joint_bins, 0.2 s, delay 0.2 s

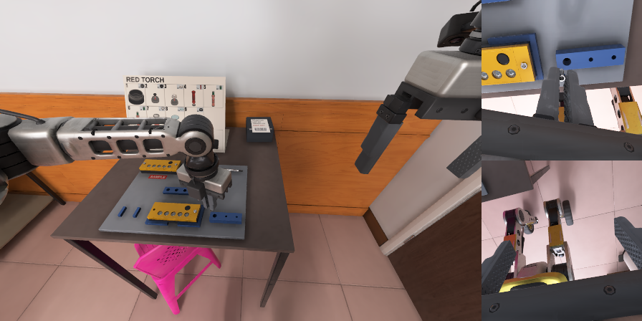R joints 129 57 -92 123 -55 103 -110, 301 -205 313, 0 0 -100, 0 -100 0, 110. L joints 85 35 -93 113 84 -86 59, 382 101 83, 0 0 -100, -32 -95 0, 7. Torso joints 380. Base. Camera 124 5 462, 75 5 -66, 6 -100 0

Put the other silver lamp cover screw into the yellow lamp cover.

128 128 128 128 128 128 128 255 126 148 129 133 128 128 198 0 128 128 128 128
